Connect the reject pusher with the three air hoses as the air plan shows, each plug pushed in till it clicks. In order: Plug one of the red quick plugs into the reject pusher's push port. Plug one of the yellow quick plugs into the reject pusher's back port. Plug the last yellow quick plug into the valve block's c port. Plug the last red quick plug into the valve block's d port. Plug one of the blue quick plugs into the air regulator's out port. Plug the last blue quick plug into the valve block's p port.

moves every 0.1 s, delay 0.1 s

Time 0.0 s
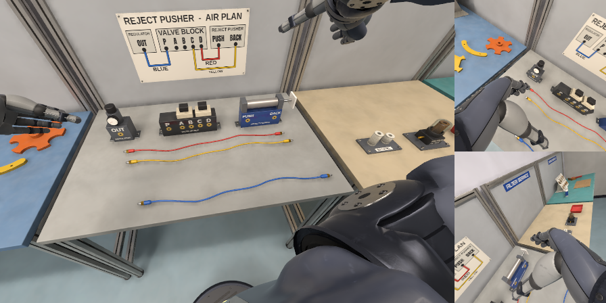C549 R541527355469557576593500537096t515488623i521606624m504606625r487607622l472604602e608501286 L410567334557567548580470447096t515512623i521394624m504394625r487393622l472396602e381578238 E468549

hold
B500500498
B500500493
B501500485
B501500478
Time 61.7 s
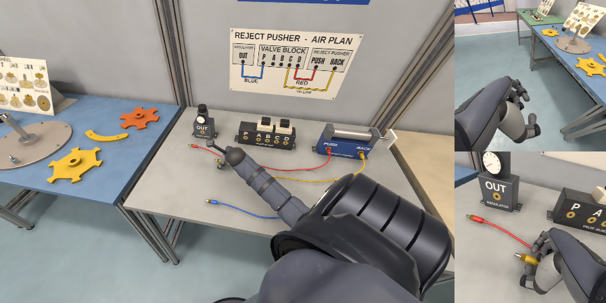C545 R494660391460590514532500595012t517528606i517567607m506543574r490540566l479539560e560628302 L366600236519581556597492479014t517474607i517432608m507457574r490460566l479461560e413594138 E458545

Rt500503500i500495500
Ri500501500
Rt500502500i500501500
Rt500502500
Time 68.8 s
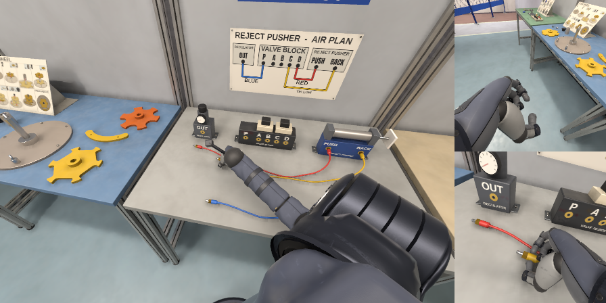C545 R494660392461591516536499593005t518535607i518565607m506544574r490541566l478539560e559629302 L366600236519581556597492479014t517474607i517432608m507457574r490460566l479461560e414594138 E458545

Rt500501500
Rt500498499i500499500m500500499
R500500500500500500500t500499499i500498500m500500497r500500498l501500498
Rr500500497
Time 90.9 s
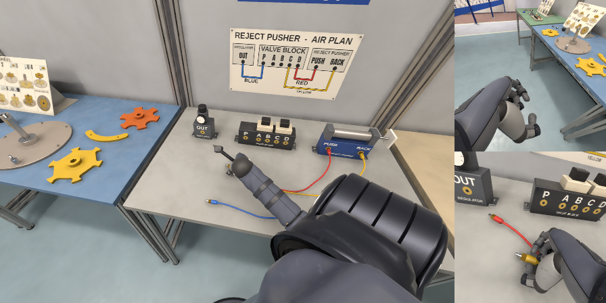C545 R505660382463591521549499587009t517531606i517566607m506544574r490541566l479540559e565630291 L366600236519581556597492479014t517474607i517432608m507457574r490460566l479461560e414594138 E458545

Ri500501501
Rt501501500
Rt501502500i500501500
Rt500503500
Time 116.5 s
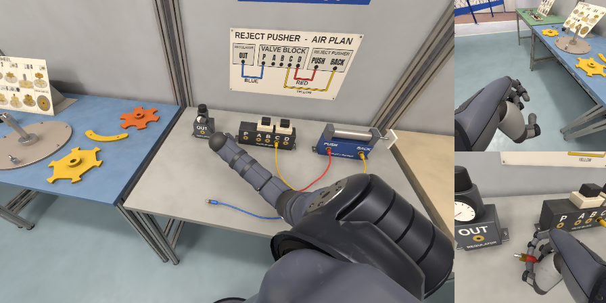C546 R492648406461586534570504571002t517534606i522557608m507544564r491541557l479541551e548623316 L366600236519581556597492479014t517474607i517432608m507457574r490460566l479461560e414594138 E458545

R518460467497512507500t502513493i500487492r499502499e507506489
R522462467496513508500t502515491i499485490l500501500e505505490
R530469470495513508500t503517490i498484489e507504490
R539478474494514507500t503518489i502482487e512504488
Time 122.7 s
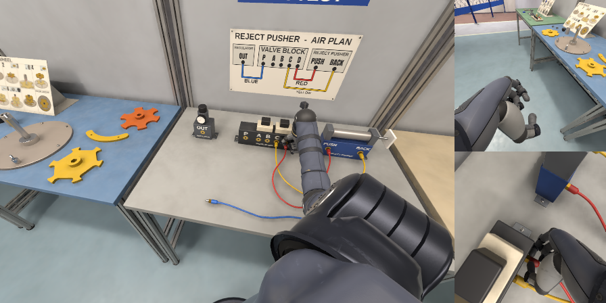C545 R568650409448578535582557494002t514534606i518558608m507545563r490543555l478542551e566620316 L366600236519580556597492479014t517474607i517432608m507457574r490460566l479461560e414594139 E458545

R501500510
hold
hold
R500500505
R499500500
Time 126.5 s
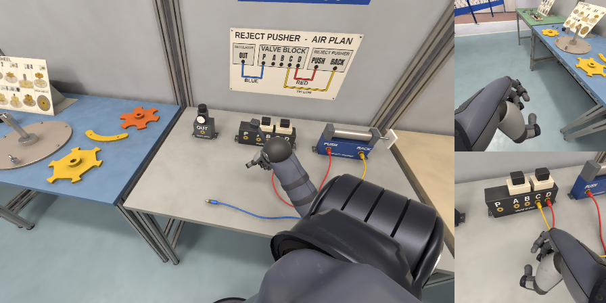C546 R525634367448584518569528567014t517526606i517568607m506543574r490540566l479539560e572629285 L366600236519581556597492479014t517474607i517432608m507457574r490460566l479461560e414594138 E458545

R446509481506483495500e490503503
R450510477506484495500e491503502
R458512474505484496500e495503497
R468515473505485496500e502501493
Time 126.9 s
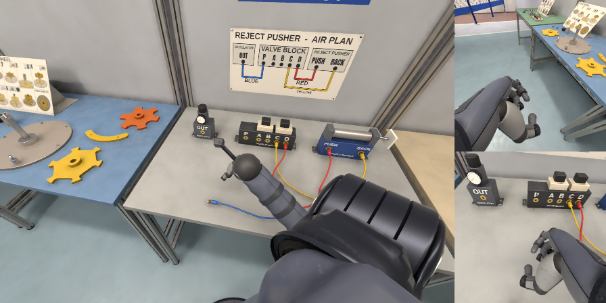C546 R499639357453587512548514586014t517526606i517568607m506543574r490540566l479539560e568631286 L366600236519581556597492479014t517474607i517432608m507457574r490460566l479461560e414594137 E458545

R483518474505485496500
R495520476505486496500
R503518479504488497500
R507516482503491497500
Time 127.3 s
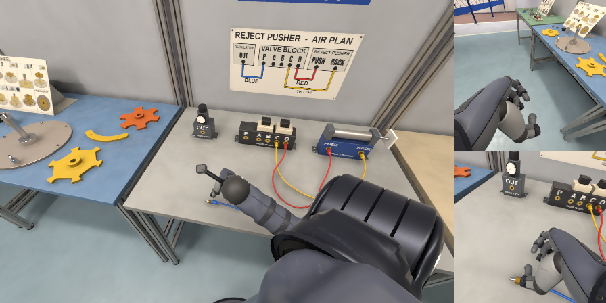C546 R490647346456590509529504596014t517526606i517568607m506543574r490540566l479539560e572630282 L366600236519581556597492479014t517474607i517432608m507457574r490460566l479461560e414594138 E458545

R507511487502494498500
R505507492501497499500
R503503496
R501501499500499500500
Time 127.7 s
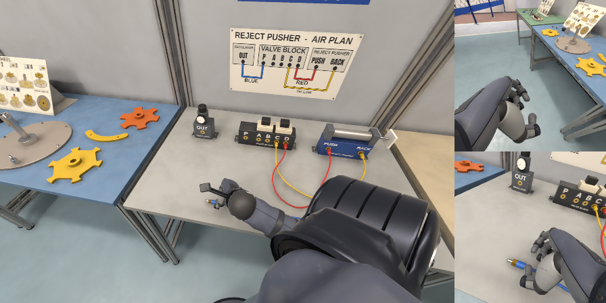C546 R493652340458591508519500598014t517526606i517568607m506543574r490540566l479539560e579626277 L366600236519581556597492479014t517474607i517432608m507457574r490460566l479461560e414594138 E458545

hold
hold
R498502500500501500500
R495505500500502500500
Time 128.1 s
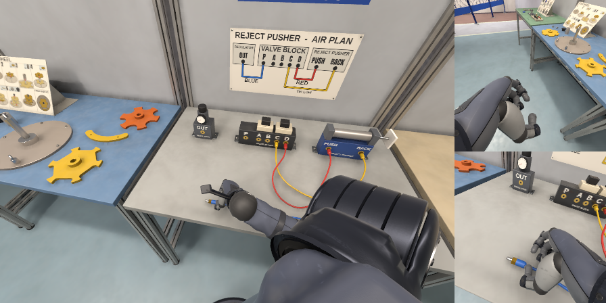C546 R493652339458591508518500598014t517526606i517568607m506543574r490540566l479539560e580626277 L366600236519581556597492479014t517474607i517432608m507457574r490460566l479461560e414594137 E458545

R493509500500502500500
R492511500500502500500
R493511500500502500500
R495510500
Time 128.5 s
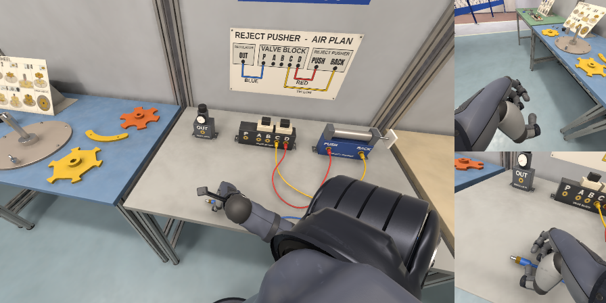C546 R490656339459591509521500598014t517526606i517568607m506543574r490540566l479539560e577628275 L366600236519581556597492479014t517474607i517432608m507457574r490460566l479461560e414594138 E458545

R497509500
R498507501e500500502
R498506501
R499504501
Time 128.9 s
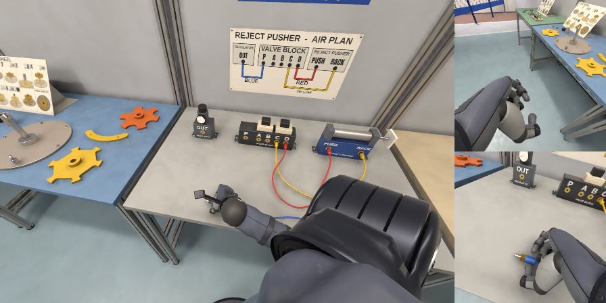C546 R489659340459591509522500598014t517526606i517568607m506543574r490540566l479539560e575629275 L366600236519581556597492479014t517474607i517432608m507457574r490460566l479461560e414594138 E458545

hold
hold
R500501500t500505500i500495500
hold
hold
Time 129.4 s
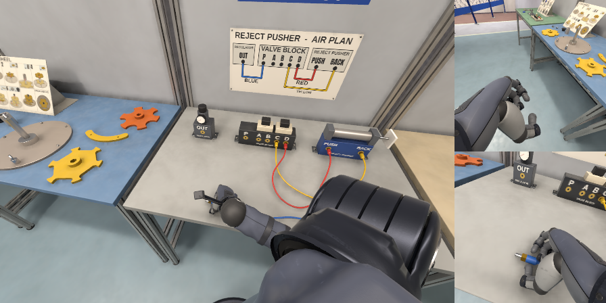C546 R488660340459591509522500598013t517527606i517567607m506543574r490540566l479539560e575629275 L366600236519581556597492479014t517474607i517432608m507457574r490460566l479461560e414594138 E458545

Ri501495500
hold
Rt500501500i501495500
Rt500502500i500498500
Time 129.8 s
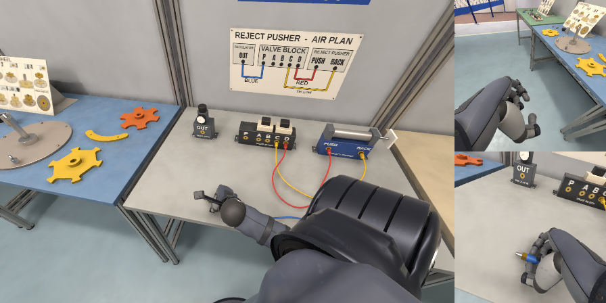C546 R488660340459591509522500598006t518531606i518562608m506543574r490540566l479539560e575629275 L366600236519581556597492479014t517474607i517432608m507457574r490460566l479461560e414594138 E458545

Rt500502499i500497498
Rt501510496i502491495m500500497r500500498l500500498
Rt502516491i503484490r500500497
Rt501513494i502488493m500500497l501500497
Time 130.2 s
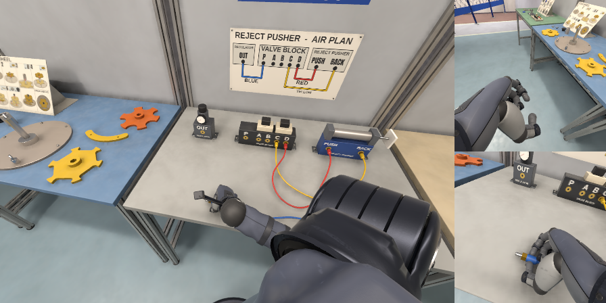C546 R488660340459591509522500598003t518533605i519559607m506543573r490540566l479539559e575629275 L366600236519581556597492479014t517474607i517432608m507457574r490460566l479461560e414594138 E458545

Rt501509496i501491496m500500497r500500497l501501497
Rt501508497i501493498m500500497r500500497
Rt501509496i501492498m500500497r500500497l500500498
R500499500500500501500t501512494i501489495m500500497r500500497l500500498
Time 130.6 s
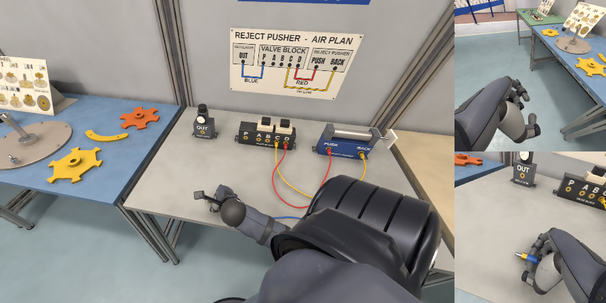C546 R488660340459591509522500598002t518534606i519558606m506543570r490540562l479540556e575629275 L366600236519581556597492479014t517474607i517432608m507457574r490460566l479461560e414594138 E458545

R501497500501500502500t501514492i502487493m500500497l500500498
R500492502501500503500t501513492m500500497r500501497l500501498
R499486504501501504500t501508495i501492496m500500497l500501498
R496480510500502506500i501493497m500501498
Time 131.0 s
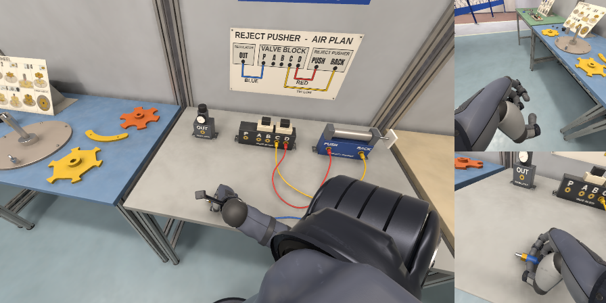C546 R488659340456589510522500598002t517534606i519558607m506543565r490540559l479540553e576629274 L366600236519581556597492479014t517474607i517432608m507457574r490460566l479461560e414594137 E458545

R492475516499504507500r499501499l500501499
R488468522498508508500m500501499l500501499e477508518
R485462527496512508500e463511524
R485457528493516508500m500501499r500501499e451512526
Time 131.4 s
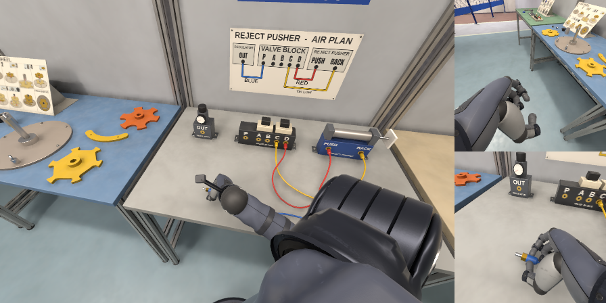C546 R485648347448585512529504596002t518534606i518558608m506544563r490541557l478541551e570631279 L366600236519581556597492479014t517474607i517432608m507457574r490460566l479461560e413594138 E458545

R487455526492518509500t501509495i501491495e445509527
R491459524492519510500r500502499e447504526
R494468524491520510500i502491496e459497530
R495479529491520510500t501508496i501492497e468492532
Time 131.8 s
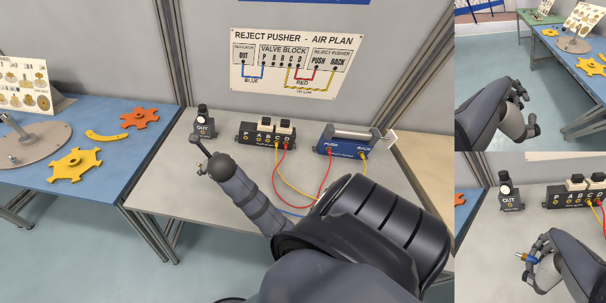C546 R479629358441579517551519584003t518534606i518558607m506545562r490542556l478542551e548634290 L366600236519581556597492479014t517474607i517432608m507457574r490460566l479461560e414594138 E458545

R493490535491520509500e474489533
R489498542491520509500e472488531
R484502548491520510500t501508495e472484532
R481509549491520510500t501509495i502491495e474483529
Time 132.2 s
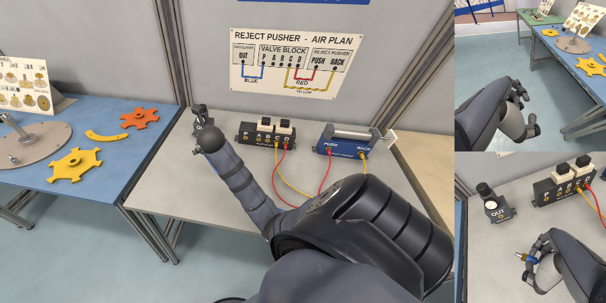C546 R475623373436573526569539562003t518534606i518558608m506545562r490543556l478542551e535630304 L366600236519581556597492479014t517474607i517432608m507457574r490460566l479461560e413594137 E458545

R482518547492520510500t501511494i502489494e478483526
R484527543492520510500t502513492i503488492e481485520
R487533539492521510500t502515491i503486491e485485517
R490536534492521510500t502517490i502485491e487486515
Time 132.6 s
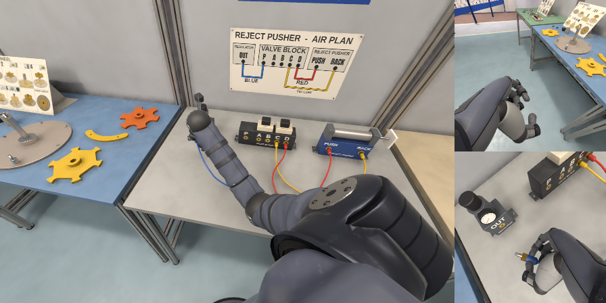C546 R467630394435567536576556533003t517534606i520558608m506545562r490543556l478542551e525623315 L366600236519581556597492479014t517474607i517432608m507457574r490460566l479461560e414594137 E458545

R494535530492520510500t503518489i499484491e485488512
R498530524492519509500
R500524517493517508500t504518488
R502517512495513507500
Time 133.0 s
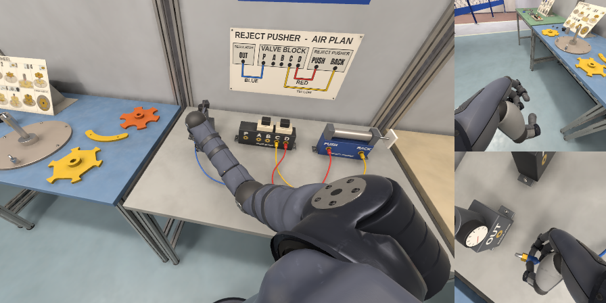C546 R464644408438563546572569502002t517534606i519557607m506545562r490543556l478542551e518617320 L366600236519581556597492479014t517474607i517432608m507457574r490460566l479461560e414594137 E458545

R502511507496509505500
R501506504498505502500t503516490i502485491
Rt503512493i502489494
R500500500500500500500t502507496i500493497m500500499r500501499l500501499
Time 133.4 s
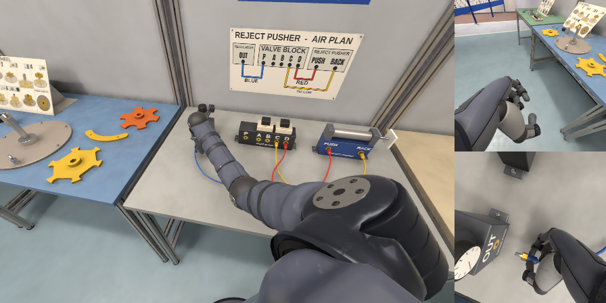C546 R464650412441562552566574487002t517535606i519558607m506545562r490543556l478542551e514614322 L366600236519581556597492479014t517474607i517432608m507457574r490460566l479461560e414594137 E458545

Rr500500499
hold
Rt502508495m500500501l500499501
hold
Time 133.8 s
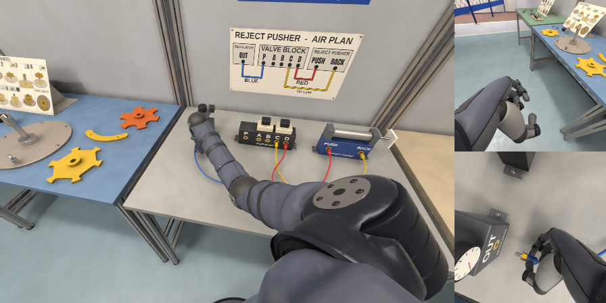C546 R464650412441562552566574487003t518534606i518558608m506545561r490543555l478543550e515614322 L366600236519581556597492479014t517474607i517432608m507457574r490460566l479461560e414594138 E458545

hold
R501500502498500500500
R501500504497501501500
R502499508494501502500
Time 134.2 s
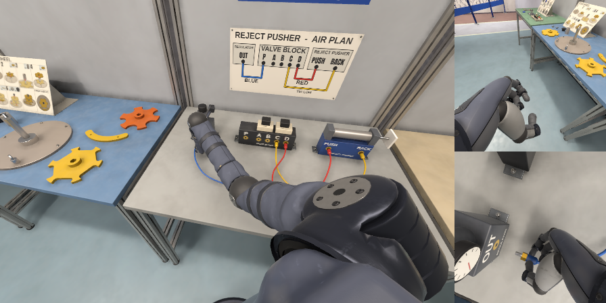C546 R464650412441562551566574486003t518534606i518558608m506545563r490543555l478542551e514614322 L366600236519581556597492479014t517474607i517432608m507457574r490460566l479461560e414594138 E458545

R503501511492500502500
R503500513491500501500t502509495i502492496r500500501
R503500512491501501500t501508495
R503499511493501502500t502510494i502491495
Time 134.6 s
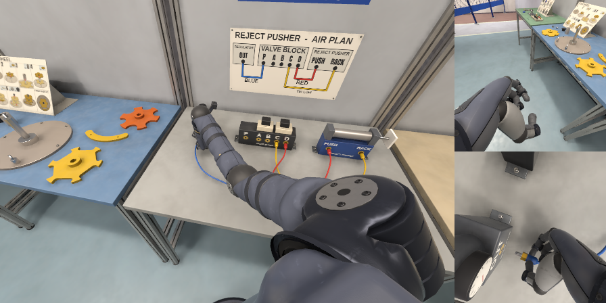C546 R465650416439566544564573478003t518534606i518558608m506545563r490543555l478542551e512607329 L366600236519581556597492479014t517474607i517432608m507457574r490460566l479461560e414594137 E458545

R502499509496500501500t501508495i501493496
R502499506498500500500
R501500504
hold
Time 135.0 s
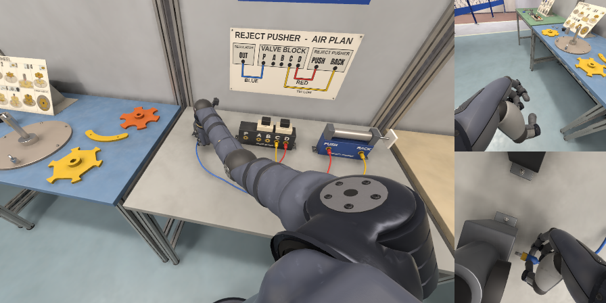C546 R466650420439568540563573473003t518534606i519558607m506545563r490543556l478542551e511599334 L366600236519581556597492479014t517474607i517432608m507457574r490460566l479461560e414594137 E458545

hold
hold
R500497501
R499496502
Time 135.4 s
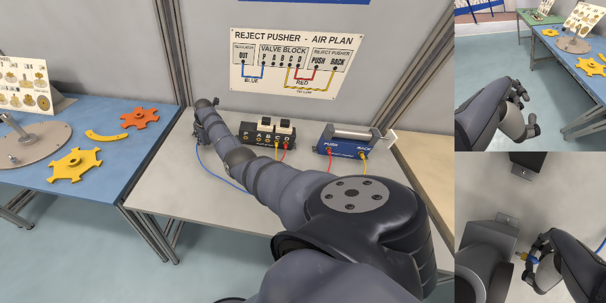C546 R466650421439568540563572472003t518534606i519558607m506545563r490543556l478542551e511598335 L366600236519581556597492479014t517474607i517432608m507457574r490460566l479461560e414594137 E458545

R499497502
hold
R500499502
R501499503
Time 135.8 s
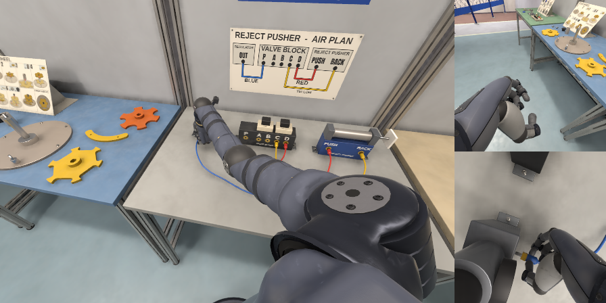C546 R466649421439568540563572472003t518534606i519558607m506545563r490543556l478542551e510597336 L366600236519581556597492479014t517474607i517432608m507457574r490460566l479461560e414594137 E458545

R501500504
R501501504
R502501504
R503502503
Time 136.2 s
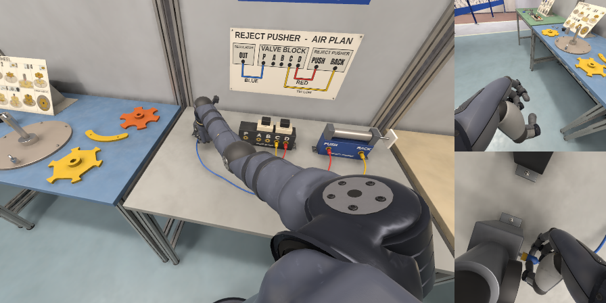C546 R466649423439568540563573472003t518534606i519558607m506545563r490543556l478542551e510594337 L366600236519581556597492479014t517474607i517432608m507457574r490460566l479461560e414594138 E458545

R503502503t502509495i501492497
Rt502511494i501490496
Rt503513493i501488495
Rt504515491i502486493
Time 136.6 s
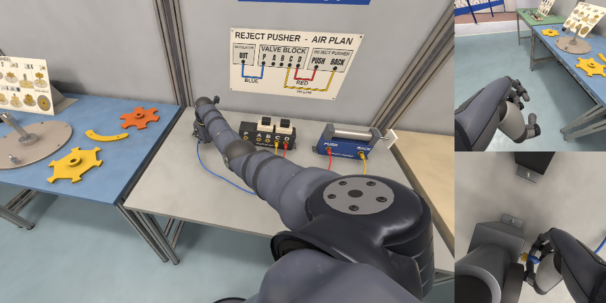C545 R467650424439568540563573472002t517534606i519558607m506545563r490543556l478542551e510593338 L366600236519581556597492479014t517474607i517432608m507457574r490460566l479461560e414594138 E458545

Rt504517489i503484491
R502500503t505518488i504483490
R502500505
R503500508
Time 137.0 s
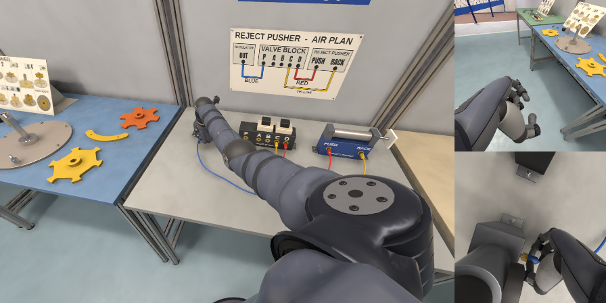C545 R467650424439568540563572472002t517534606i519558607m506545563r490543556l478542551e510593338 L366600236519581556597492479014t517474607i517432608m507457574r490460566l479461560e414594138 E458545

R504501509
R504500509
R504500511
R505499513
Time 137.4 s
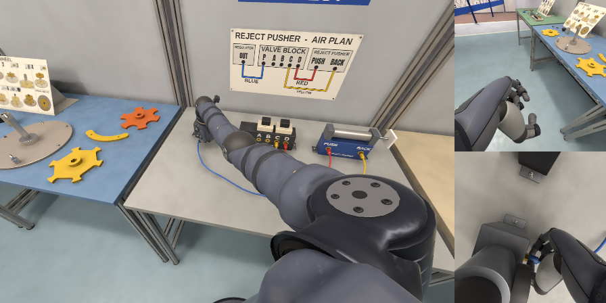C545 R467650426439569539563572472001t516536605i518558607m506545563r490543556l478542551e510588341 L366600236519580556597492479014t517474607i517432608m507457574r490460566l479461560e414594138 E458545

R506498512e500457514
Rt506516491e501467510
Rt505515492i504482488
hold
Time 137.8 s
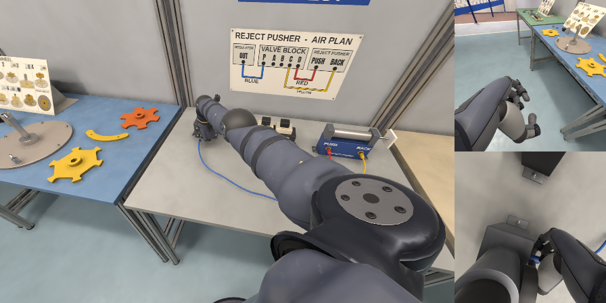C545 R467650428439569540563572472000t514536604i518558608m506545563r490543556l478542551e509574346 L366600236519580556597492479014t517474607i517432608m507457574r490460566l479461560e414594139 E458545

R505499506
hold
hold
R503499505e503530491
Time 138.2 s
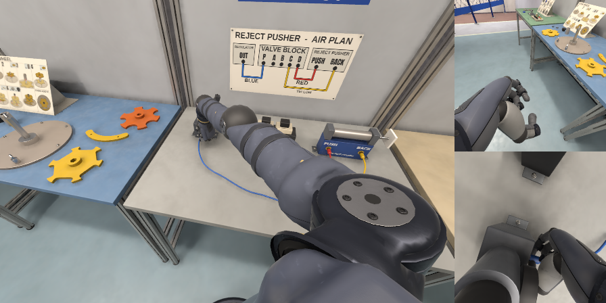C545 R467650428439569540563572472000t514536604i518558608m506545563r490543556l478542551e509572346 L366600236519580556597492479014t517474607i517432608m507457574r490460566l479461560e414594138 E458545

R503499500
R502499496
R502499495
hold
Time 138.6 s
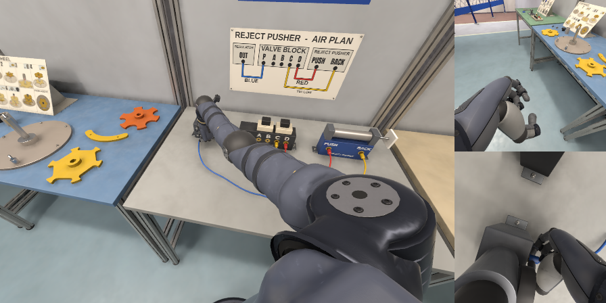C546 R467650426439568540563573472001t515536605i519558608m506545563r490543556l478542551e510588340 L366600236519581556597492479014t517474607i517432608m507457574r490460566l479461560e414594137 E458545

hold
hold
hold
Rt503514492i502486491
R502499498t501505497i501494497
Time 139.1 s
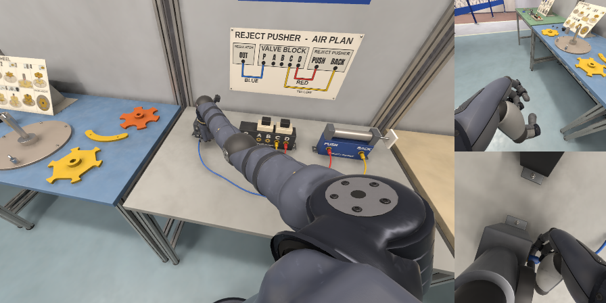C546 R467650426439568540563573472001t515535605i519557608m506545563r490543556l478542551e510590339 L366600236519581556597492479014t517474607i517432608m507457574r490460566l479461560e414594137 E458545

Rt500499500i499500500
R501499498t500498500i498502499
Rt500497500i499503499
Rt500496499i500503499
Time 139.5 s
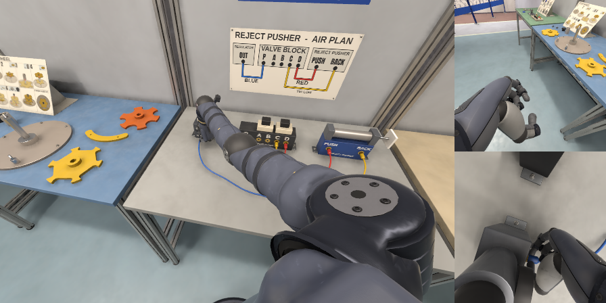C546 R467650426439568540563573472004t515534606i519559609m506545563r490543556l478542551e510590340 L366600236519581556597492479014t517474607i517432608m507457574r490460566l479461560e414594137 E458545

Rt501492501i499508500m500499505r500500503l500500502
Rm500499506r500499504l500500503
Rt502497501m500500506r500496505l501497504
Ri499501500m500500506r500498505l501498505
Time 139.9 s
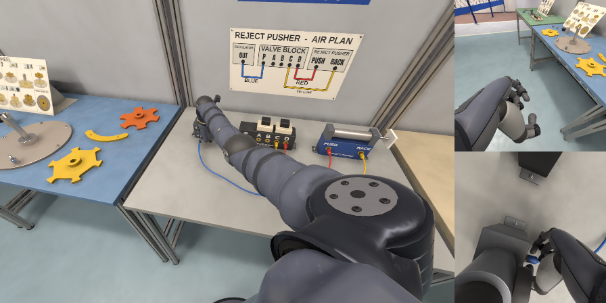C546 R467650426439568540563572472014t516526606i518567608m506544567r490543558l477541553e510590340 L366600236519581556597492479014t517474607i517432608m507457574r490460566l479461560e414594138 E458545

R501498498m500499505r500500504l501499503
R503496496m500499504r500501503l500501503
R505492493501498500500r500500502l501500502
R506487490502496500500m500500501r500500502
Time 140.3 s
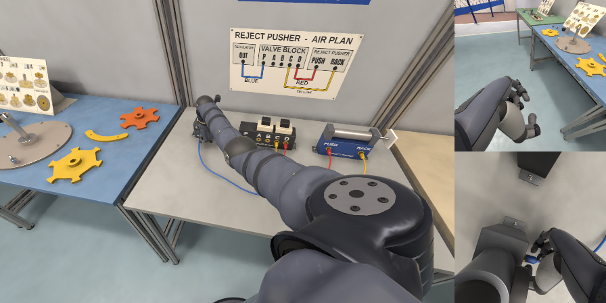C546 R468649425439568540563572472014t517526606i517568608m506543573r490541564l478540557e511593338 L366600236519581556597492479014t517474607i517432608m507457574r490460566l479461560e414594137 E458545

R506482487504493499500
R505477486506489498500r500500501l500500501
R503473487508484497500r500499501
R501471488510480496500
